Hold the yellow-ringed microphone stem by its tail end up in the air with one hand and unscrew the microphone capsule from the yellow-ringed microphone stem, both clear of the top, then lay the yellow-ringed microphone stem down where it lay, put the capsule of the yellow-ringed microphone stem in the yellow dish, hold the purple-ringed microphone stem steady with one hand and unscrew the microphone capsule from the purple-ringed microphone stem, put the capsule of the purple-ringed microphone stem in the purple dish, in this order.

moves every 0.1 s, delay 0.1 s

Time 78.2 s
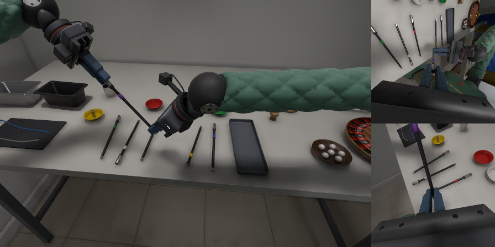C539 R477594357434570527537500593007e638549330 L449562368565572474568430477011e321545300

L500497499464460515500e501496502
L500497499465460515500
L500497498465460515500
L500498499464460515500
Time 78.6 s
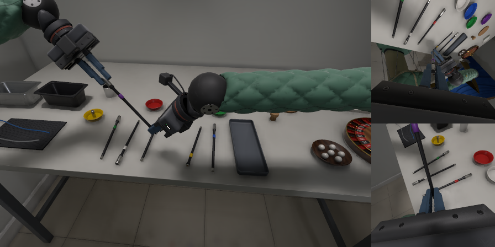C539 R477594357434570527537500593007e638549330 L449562368565571474571455554011e321544299

L500497499464460515500e502493502
L500497499465461515500
L500497499464460516500
L500497499464460515500
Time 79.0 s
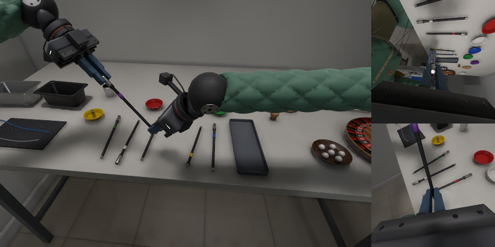C539 R477594357434570527537500593007e638549330 L449562368565571474527511596011e321542299

L499497499468464514500
L499497499479477509500
L501498499493492503500
hold
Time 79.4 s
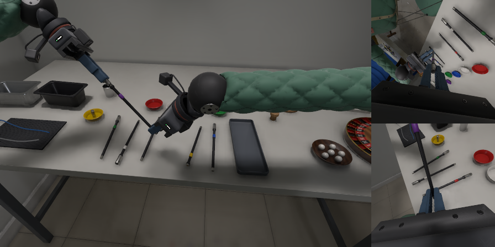C539 R477594357435571526537500593007e638549331 L448561368565571474482548586011e321542299

hold
L497495500
L495491502
R501499499499502500500 L500490506502502501500
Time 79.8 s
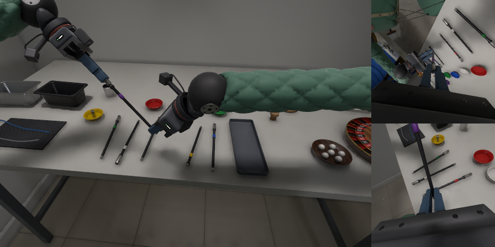C539 R477594357434571526537500593007e638549331 L448560369565571474482548586011e321542298

R501501499497505499500 L509493511505504502500
R502503500495510498500 L524502516507506503500
R502505500493514497500 L538510520509508504500e527470541
R503506500491516496500 L546515521511509505500e533468546
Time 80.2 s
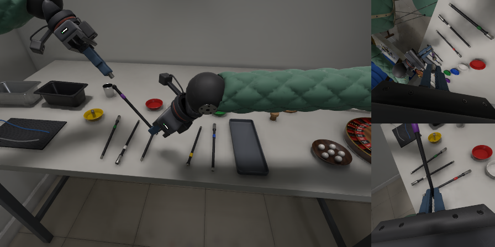C539 R478595358439574529547504588007e636549332 L454560375561576475487541590011e328534310

R503506499491516496500 L548514521511510506500
R502506498491516496500 L548515520511510505500
R502506498491517496500 L548515520511510505500
R502506498491517495500e483495509 L547515521510510505500e546480545
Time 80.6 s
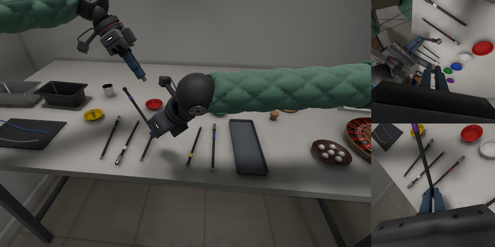C539 R478599357451581531568512573007e629547335 L474568385550584479499525597011e343523329

R503506499491517495500e484494509 L549515522510511506500e551480545
R503506498491516496500e485497508 L548515521510511506500e552484542
R503505498491517496500 L549515521509511506500e555488541
R503505498492517496500 L548514521509511506500e557490538
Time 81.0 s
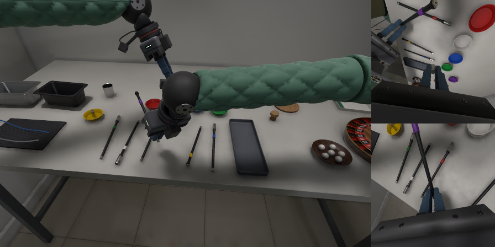C539 R479602357465589530585516551007e622544339 L495575395539590483513513598011e365514347

R502506498491517496500 L548515522509512506500e559492536
R502505497491516496500 L547514521508511506500e559495533
R502505497491516496500 L548514521508512506500e563497531
R503506497491516496500 L547514521507512506500e563500528
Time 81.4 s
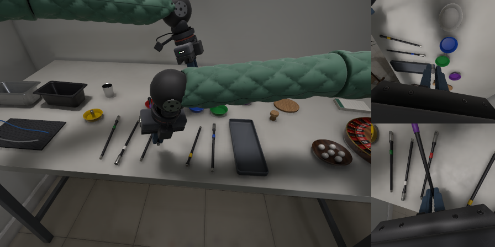C539 R480605356478594525596515525007e616543341 L515582405528595488530504595011e390510360

R502506497491517496500 L547514522507512507500e565504526
R502505498492517496500 L547514522507512507500e566506523
R502505497491517496500 L548515522507512507500e569508520
R502504497491516496500 L547514521506512507500e568511517
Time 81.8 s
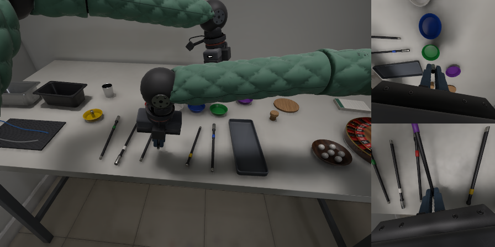C539 R481608356490598516599511498007e610544343 L535589415516599493547499588011e417510369

R501505496491516496500 L546514521505512508500e570513514
R501506497492516496500 L545515520505512507500e569515511
R502507497493514497500 L539517518505510506500
R501508497495510498500 L528520513504508505500
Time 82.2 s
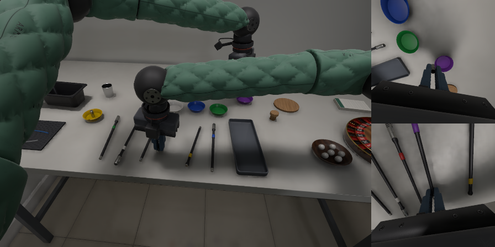C540 R481611355498600504596503473007e606545345 L555596424504600497562500578011e443514373

R501509498497505499500 L516523507502504503500
R500507499499502499500 L506518503
R499505499500501500513 L501512499
R499501499500500500500 L499504499
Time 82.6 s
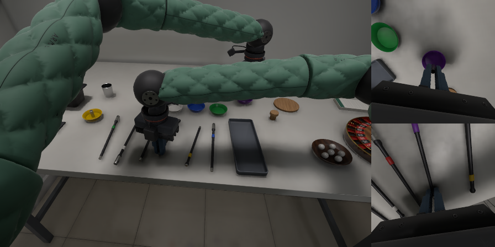C540 R481615354500600500594500466007e605548345 L561605427500600500567500575011e449519375

R500499499
hold
hold
hold
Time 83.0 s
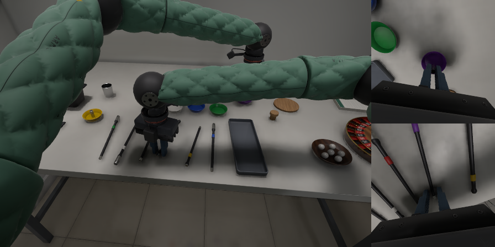C540 R481616354500600500594500466020e605548345 L561606428500600500566500575011e449519375

L500498499500501500500
hold
R500499499
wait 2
R500494499 L501501499
R500488499 L501504499e509508502
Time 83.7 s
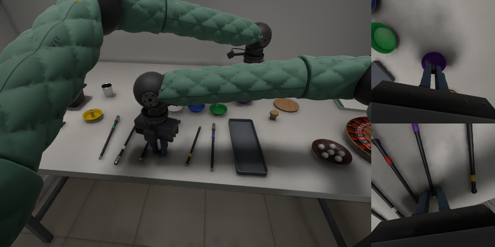C540 R481616354500600500594500466020e605548345 L561606428500600500567500574011e449520375

R500478499 L500508499
R500468498500500500517 L500510499
R500461499 L500509499
R500457499500500500540 L501505500500500500510
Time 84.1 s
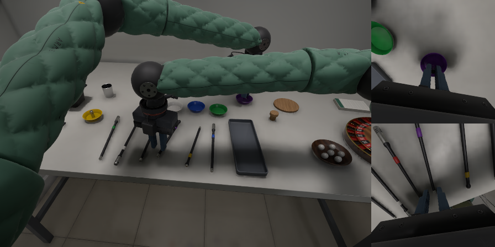C540 R481605354500600500594500466032e605541345 L561611428500600499567500574011e450521375

R501457499500500500531e502478496 L501502499500500500508
R501460499500500500522e502479496
R500468499e501489498 L500498499
R500480499
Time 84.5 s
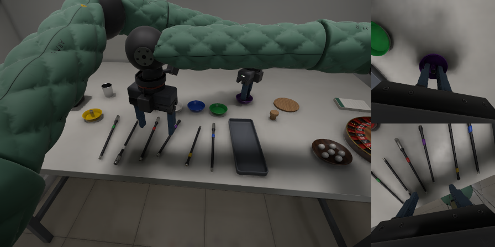C540 R481588354500600500594500466080e605531343 L561612428500600499567500574019e450522376

R500491499
L500498499
L500492499
L500484499501500500511
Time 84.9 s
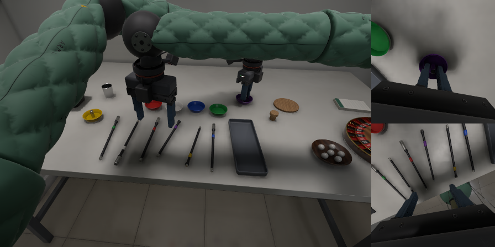C540 R481585354500600500594500466080e605531343 L561612428500600499567500574019e450522375

L500471498e505493498
L501460498500500500540e505488496
L501453499500500500540e505487496
L500453499500500500540e505487496
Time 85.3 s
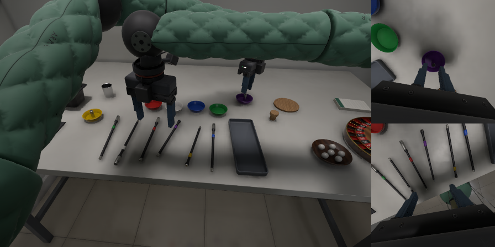C540 R481584354500600500594500466080e605531343 L561598428500600500567500574050e449513373

L500463499
L500477499
L501488499
hold
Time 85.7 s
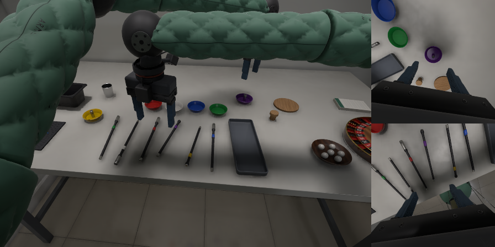C539 R481585354500600500594500466080e605531343 L561585428500600500567500574079e448509372

hold
hold
hold
L500498499
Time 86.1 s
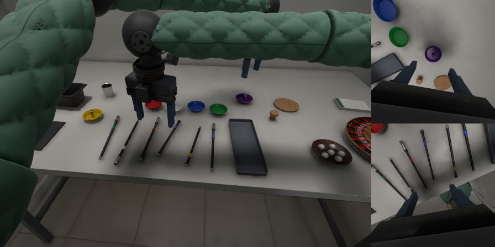C540 R481585354500600500594500466080e605531343 L561585428500600500567500574079e448509372

hold
hold
hold
hold
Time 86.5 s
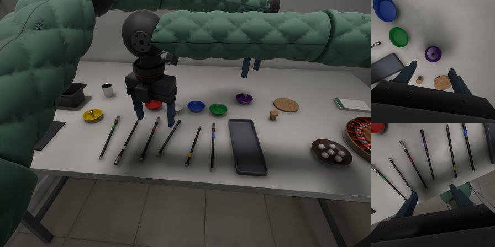C540 R481585354500600500594500466080e605531343 L561584428500600500567500574079e448509372

hold
hold
hold
hold
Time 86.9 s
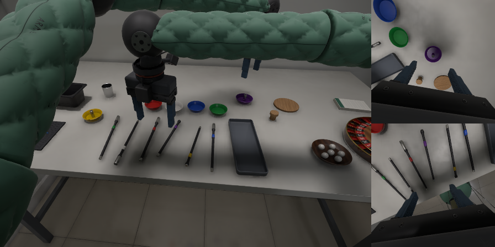C540 R481585354500600500594500466080e605531343 L561584428500600500567500574079e448509372

done
